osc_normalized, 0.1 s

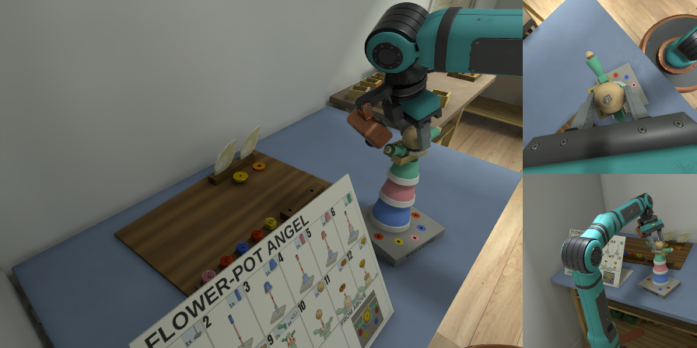R 530 -30 253, -16 -43 -89, -91 41 -3, 46. Base. Camera 309 607 586, 59 -56 -58, -68 -73 1

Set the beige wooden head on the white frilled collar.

[-0.004, -0.003, -0.003, 0.010, -0.004, 0.000, -0.06, 0.000, 0.000, 0.000]
